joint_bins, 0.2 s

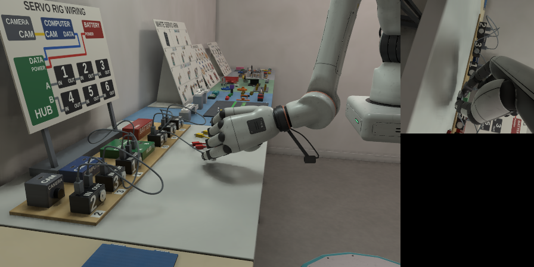R joints -50 41 124 73 -70 -63, 573 289 39, 69 -53 -49, 63 78 5, 0, tips 31 55 175, 30 87 178, 8 53 98, -14 52 85, -30 52 79. Torso joints 584. Base. Camera 407 1161 344, 22 -94 -28, -97 -23 1

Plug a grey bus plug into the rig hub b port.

111 129 111 168 135 102 0 127 128 128 128 128 128 128 128 128 128 128 128 128 128 128 128 128 128 128
